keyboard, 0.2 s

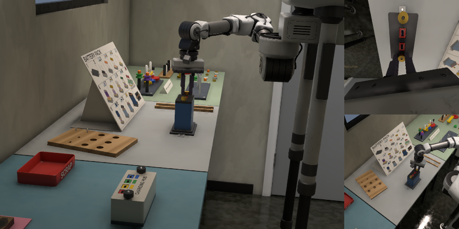R 72 410 1748, 0 100 0, -99 0 -12, 18. Base. Camera 548, 1 28 96, 100 -4 0

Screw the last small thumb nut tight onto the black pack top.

> a1 e26 x9
